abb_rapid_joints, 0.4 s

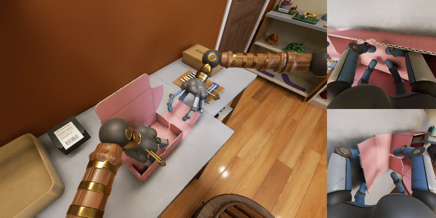R joints 65 52 -97 92 93 -67 -26, 629 -157 45, -3 70 -71, 69 52 49, 95, tips 0 -56 178, 57 0 179, 0 58 179, -58 0 179. L joints 50 53 -99 102 66 -71 9, 611 56 27, 1 -40 -91, -73 63 -29, 42, tips 0 28 176, 35 0 178, 0 -34 178, -30 0 177. Torso joints 405. Base. Camera 379 229 623, 44 -46 -77, -73 -68 -1
T_ROB_R: MoveAbsJ [64.8,51.5,-96.5,92.1,93.2,-67.3,-26.1], vmax, fine, tool0;
T_ROB_R: g_MoveTo 94.8;
T_ROB_R: Set_thumb [0.0,-56.5,178.4];
T_ROB_R: Set_index [57.4,0.1,178.6];
T_ROB_R: Set_middle [0.3,57.9,179.1];
T_ROB_R: Set_ring [-57.6,0.1,179.1];
T_ROB_L: MoveAbsJ [50.4,53.2,-98.7,102.0,65.9,-70.6,8.8], vmax, fine, tool0;
T_ROB_L: g_MoveTo 42.4;
T_ROB_L: Set_thumb [0.0,27.9,175.9];
T_ROB_L: Set_index [34.5,-0.4,178.3];
T_ROB_L: Set_middle [0.4,-34.1,178.4];
T_ROB_L: Set_ring [-29.9,-0.3,176.6];
Set_torso [404.6];
Set_base [0.0,0.0,0.0];

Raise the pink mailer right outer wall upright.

T_ROB_R: MoveAbsJ [64.0,52.3,-95.9,94.8,92.9,-67.1,-22.7], vmax, fine, tool0;
T_ROB_R: g_MoveTo 96.7;
T_ROB_R: Set_thumb [0.0,-58.9,178.8];
T_ROB_R: Set_index [57.7,-0.3,178.8];
T_ROB_R: Set_middle [0.3,58.4,178.9];
T_ROB_R: Set_ring [-58.0,-0.2,179.2];
T_ROB_L: MoveAbsJ [50.7,52.7,-99.3,101.6,65.6,-70.1,8.3], vmax, fine, tool0;
T_ROB_L: g_MoveTo 72.7;
T_ROB_L: Set_thumb [0.0,57.4,184.2];
T_ROB_L: Set_index [34.9,-0.4,178.5];
T_ROB_L: Set_middle [0.4,-34.5,178.6];
T_ROB_L: Set_ring [-49.7,0.2,183.0];
Set_torso [403.0];
Set_base [0.0,0.1,0.0];
